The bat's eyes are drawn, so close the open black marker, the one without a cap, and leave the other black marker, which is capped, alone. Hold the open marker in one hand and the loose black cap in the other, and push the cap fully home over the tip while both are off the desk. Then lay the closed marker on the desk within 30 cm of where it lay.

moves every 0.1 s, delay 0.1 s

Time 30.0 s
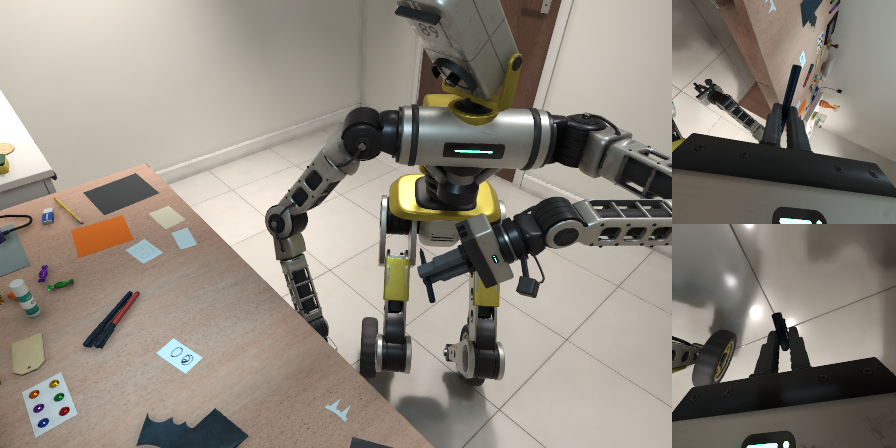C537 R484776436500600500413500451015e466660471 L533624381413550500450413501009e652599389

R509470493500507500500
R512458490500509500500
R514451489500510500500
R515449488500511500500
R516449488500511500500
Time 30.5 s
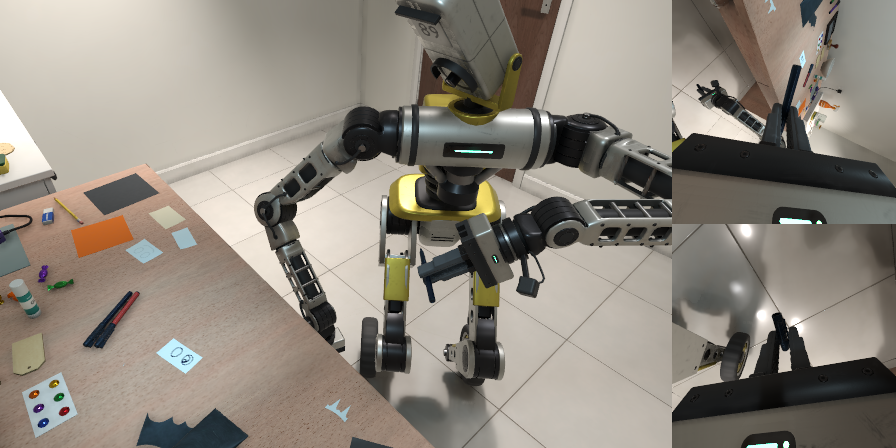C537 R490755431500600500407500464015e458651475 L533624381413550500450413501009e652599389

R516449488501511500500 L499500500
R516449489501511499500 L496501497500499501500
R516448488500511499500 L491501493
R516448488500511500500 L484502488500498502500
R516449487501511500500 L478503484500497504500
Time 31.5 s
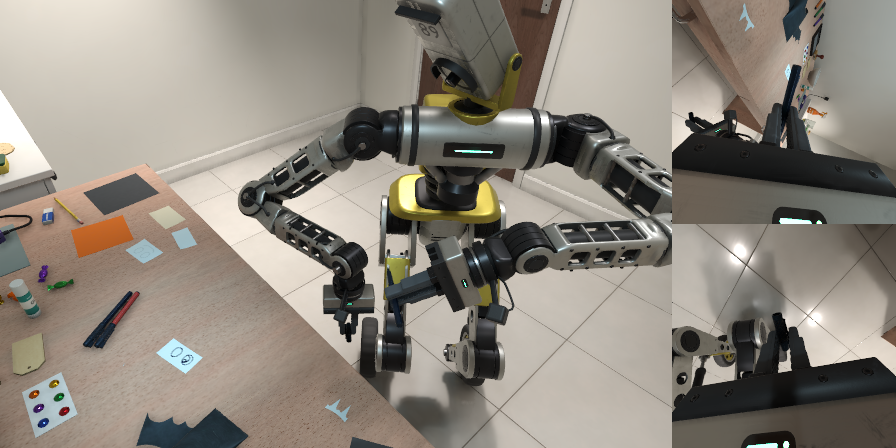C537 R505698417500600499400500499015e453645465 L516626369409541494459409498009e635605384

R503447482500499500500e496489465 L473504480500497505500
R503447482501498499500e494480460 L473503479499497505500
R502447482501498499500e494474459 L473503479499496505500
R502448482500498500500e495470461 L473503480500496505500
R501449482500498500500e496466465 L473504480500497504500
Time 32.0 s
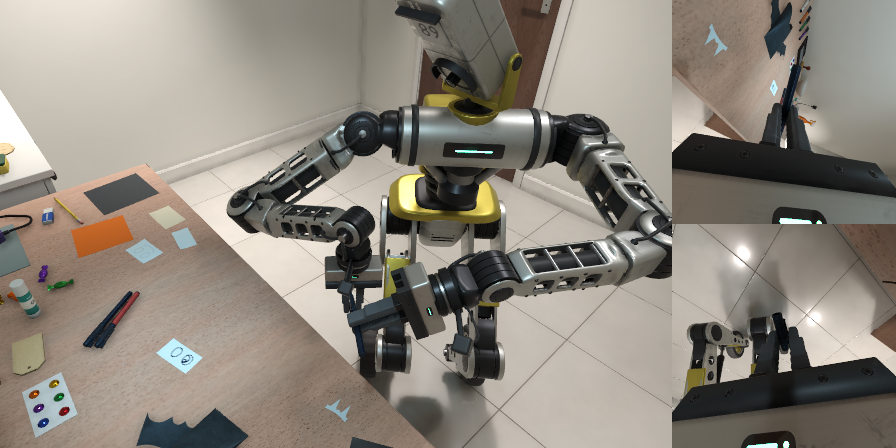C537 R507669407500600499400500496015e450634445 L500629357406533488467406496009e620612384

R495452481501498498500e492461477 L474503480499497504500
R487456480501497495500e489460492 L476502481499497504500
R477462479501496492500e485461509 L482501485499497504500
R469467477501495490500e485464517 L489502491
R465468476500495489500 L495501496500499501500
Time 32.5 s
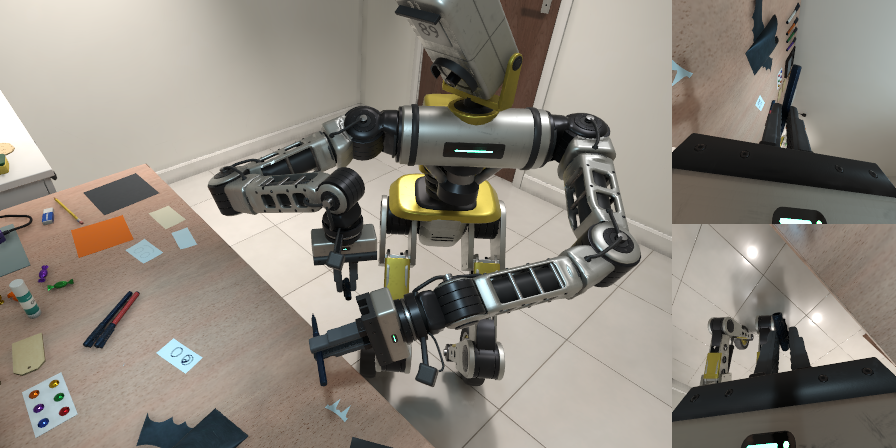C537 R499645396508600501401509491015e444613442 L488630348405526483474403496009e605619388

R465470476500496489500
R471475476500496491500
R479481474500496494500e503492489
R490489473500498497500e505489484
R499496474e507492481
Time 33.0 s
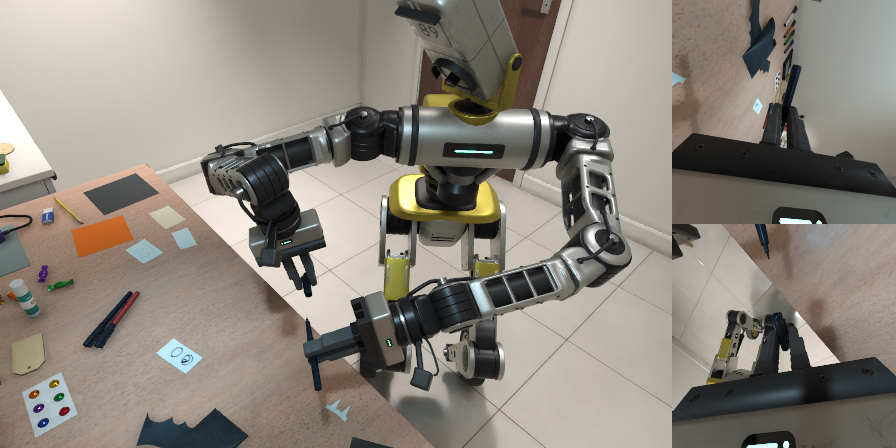C537 R484631383525597503405526483015e444608440 L487630348405526483475403495009e605619388

R503500479e507496483
R502500486e506499487
R501500493 L500499500
hold
hold
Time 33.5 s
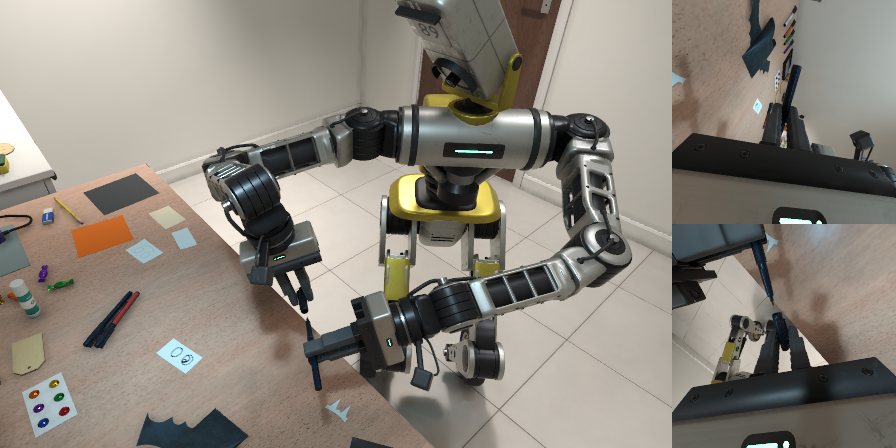C537 R485631375525597503405526483015e446607434 L487630347405526483475403496009e605619388

hold
R501500499
R501501497500499500500e500498500
R502501494e501494497
R503500491500499500500e503496494
R503500488e505499491
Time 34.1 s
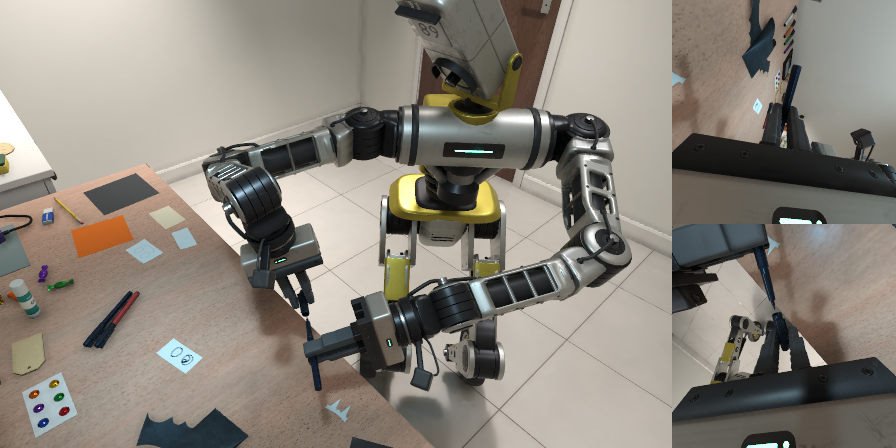C537 R485631373525597504405526482015e447605432 L487630348405526483475403495009e605619388

R503501485
R503501484499500500500
R503500484
R503500485
R503500487
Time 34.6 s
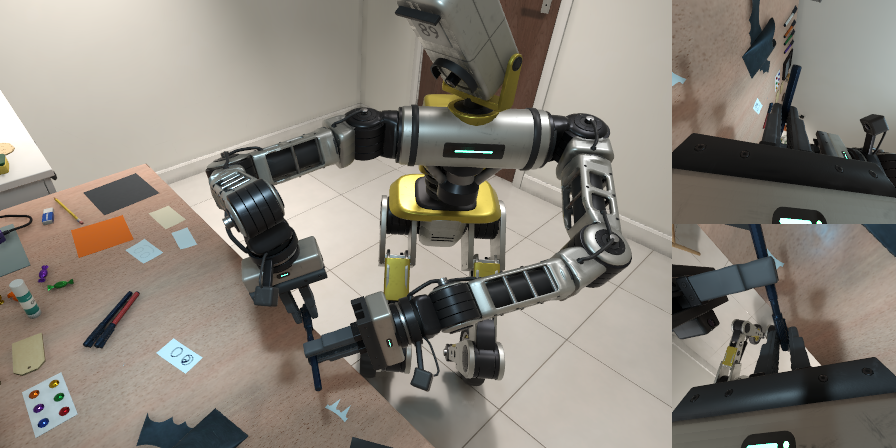C537 R487631365525597503405526482015e451605425 L487630347405526483475403495009e605619388

R502500489
R502500490
R501500491
R501500493e501494498
hold
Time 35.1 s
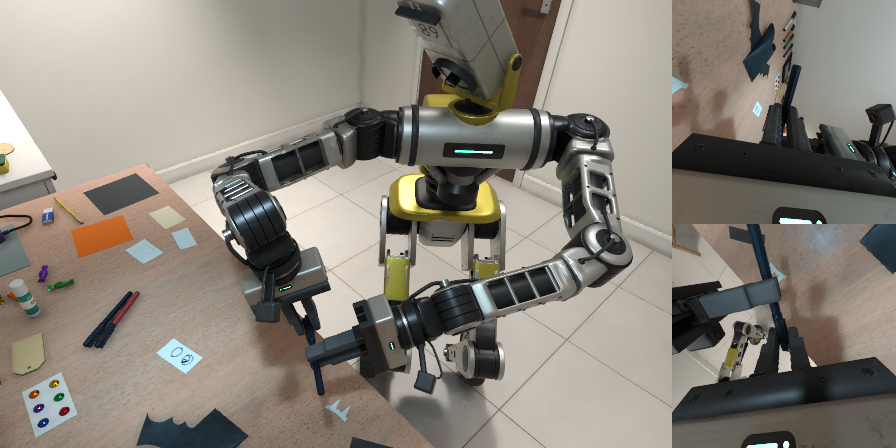C537 R488631360525597505405526481015e454604422 L488630345405526481475403495009e605619388

hold
hold
R500499500
R499499504
R499500506
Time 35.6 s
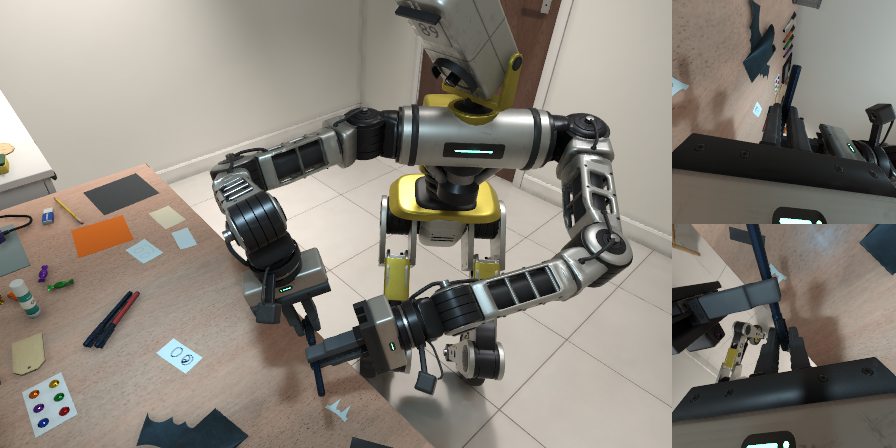C537 R488631361525597504405525481015e453603423 L488630346405526482475403496009e605619388

R499500506
R500500505
hold
R500500501
hold
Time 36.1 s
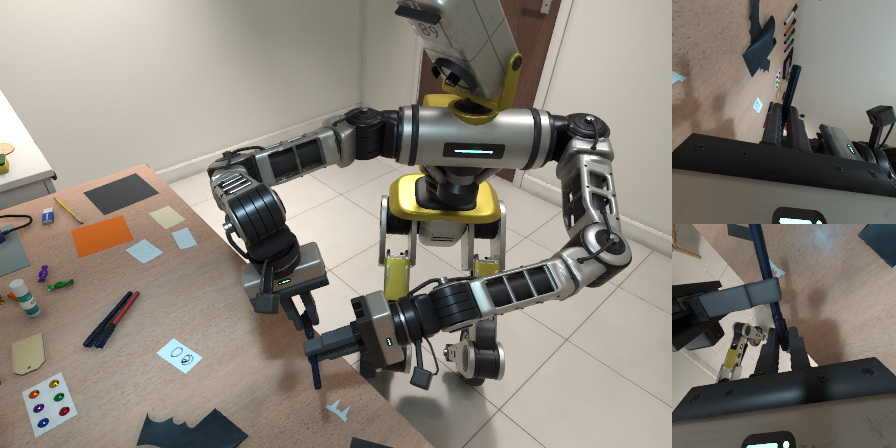C537 R487631363525597503405525482015e452604425 L487630348405526483475403496009e605619388

L500500498500499500536
hold
hold
hold
hold
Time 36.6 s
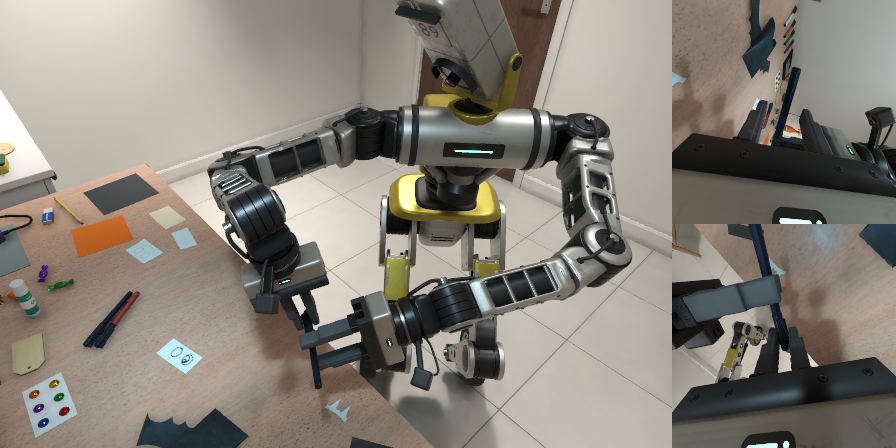C537 R487631363525597503405525481015e452604425 L487630348405526483475403495045e605619388

L503499500
R500500501 L508498500
R498502503501502500500 L517496500
R495504507501506501500 L524493500
R489508516501513503500 L528489497
R483512524502519505500 L529486493
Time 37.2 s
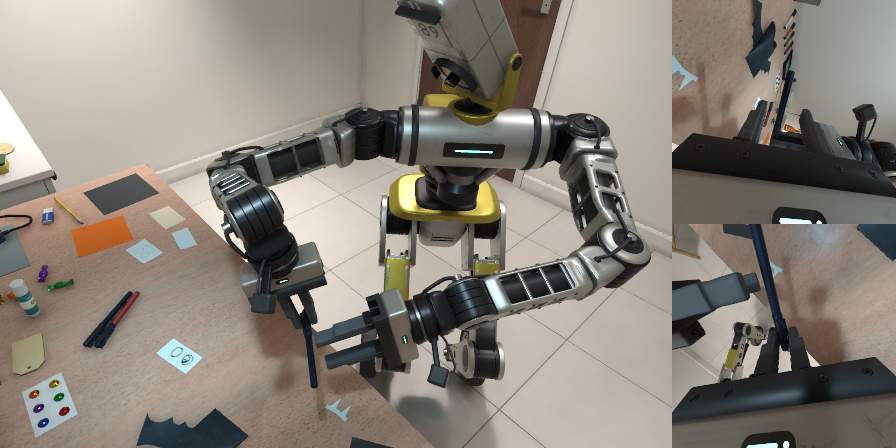C537 R486633365524597502404524488015e449605430 L496628347405526482475403495045e616617385

R479515530503524506500 L528484489
R478516532503526506500 L525485487
R477517533503526506500 L518488490
R478517533503526506500 L511492493
R478517533503526506500 L505496496
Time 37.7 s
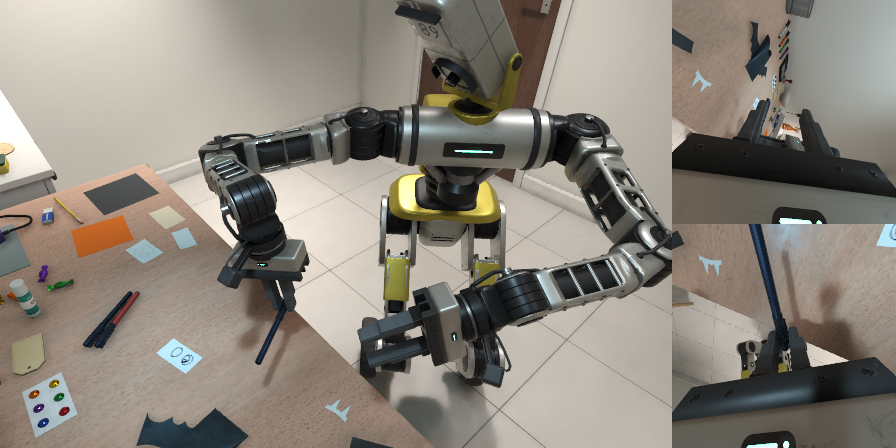C537 R474641382513599498407513535015e440605450 L509620342405526483475403495045e625615385

R477516532503526506500
R479517531503524506500
R481519528502522505500
R486523520502516503500
R492525512501509502500
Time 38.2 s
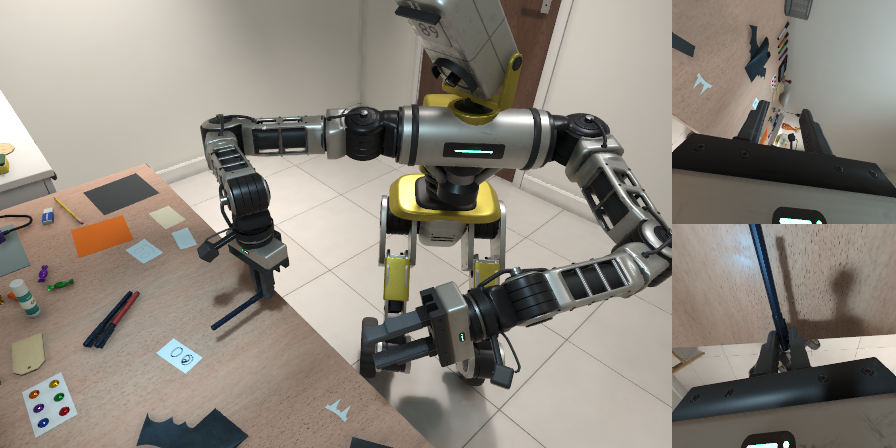C537 R463651399502600499431502572015e438602468 L509620341405526483475403496045e625615385

R497524505501504501500
R499519502
R500512500
R500506500
hold
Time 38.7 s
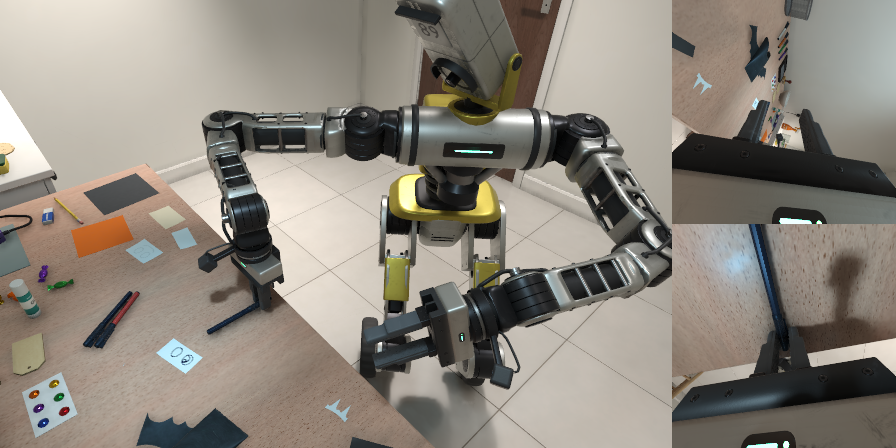C537 R461661401500600500435500576015e438602469 L509620341405526483475403495045e625615385

hold
hold
R500500500500500500512
hold
hold
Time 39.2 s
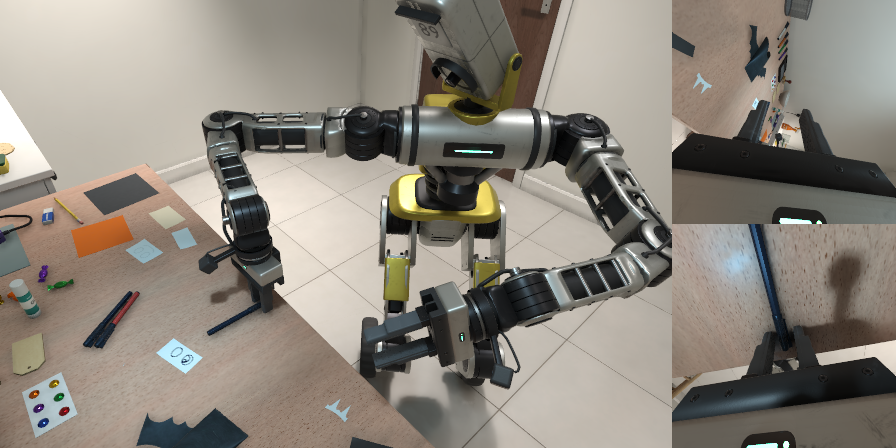C537 R461662401500600500435500576027e438602469 L509620341405526483475403495045e625615385

hold
R500497500500500500506
R500492500
R500484500500500500522
R500474500
R500466500500500500505
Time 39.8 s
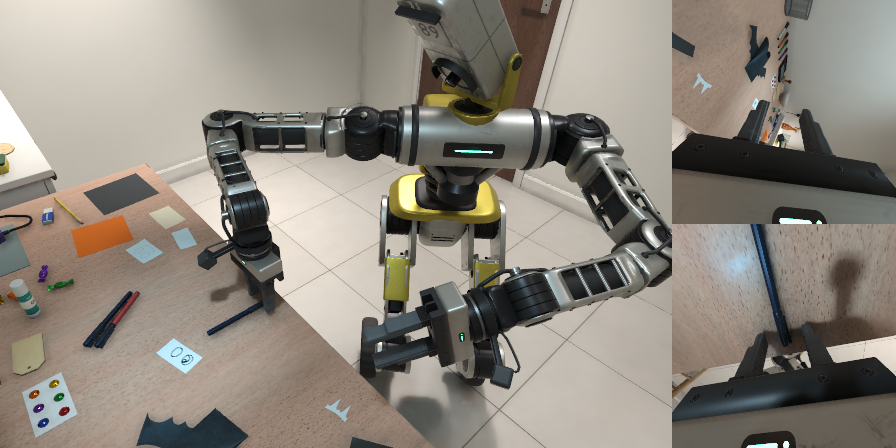C537 R461657401500600500435500576055e438601469 L509620341405526483475403495045e625615385

R500462500
R500467500
R500476500
R500487499
R500495499
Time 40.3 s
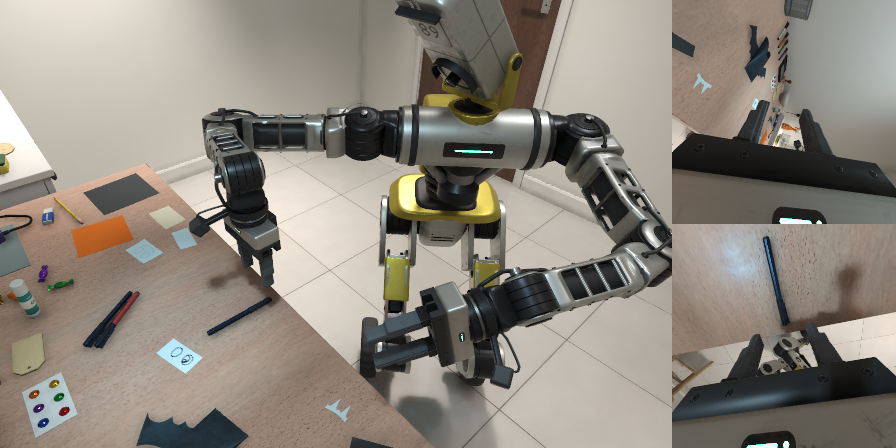C537 R461640401500600500435500576060e438601467 L509620341405526483475403495045e625615385

hold
hold
hold
hold
hold
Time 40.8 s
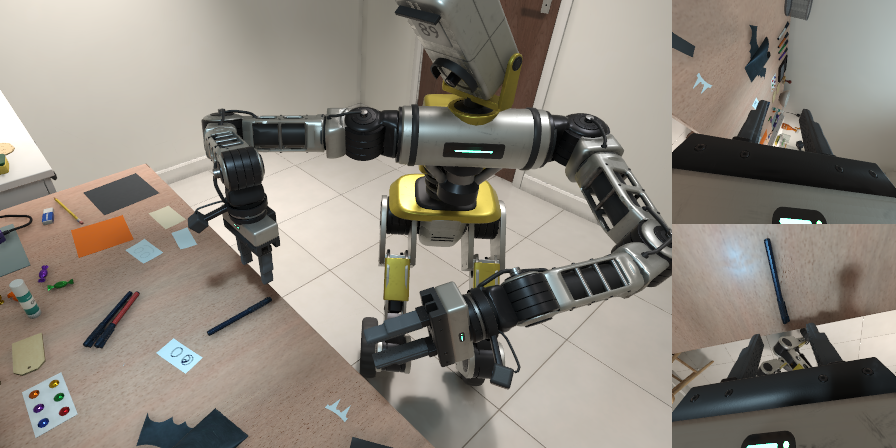C537 R461639401500600500435500576060e438601467 L509620341405526483475403495045e625615385

hold
hold
hold
hold
hold
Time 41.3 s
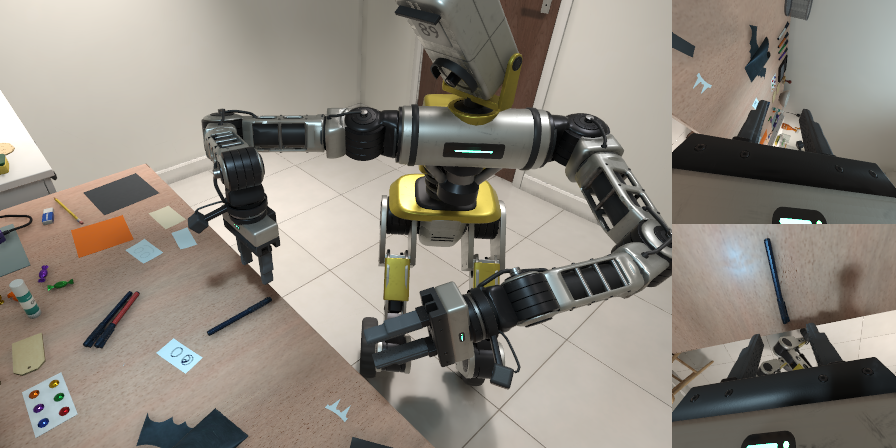C537 R461639401500600500435500576060e438601467 L509620341405526483475403495045e625615385

done
